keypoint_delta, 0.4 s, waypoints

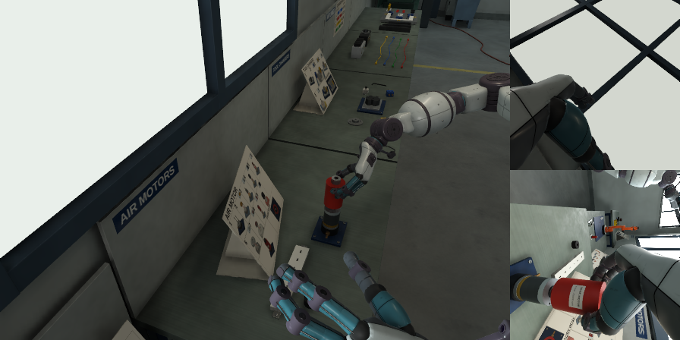R 265 777 1004, -75 65 10, -13 0 -99, 59, tips 22 18 153, 34 98 154, 9 97 154. L 83 402 330, -51 -17 84, 75 39 53, 119, tips 21 14 152, 30 -130 154, 6 -130 154. Base. Camera 1003, -1 58 82, 100 2 0

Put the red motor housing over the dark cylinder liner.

R500508499499500487501500517t501528495i499486498m499486497 L500500500500501501500501500 B500499500
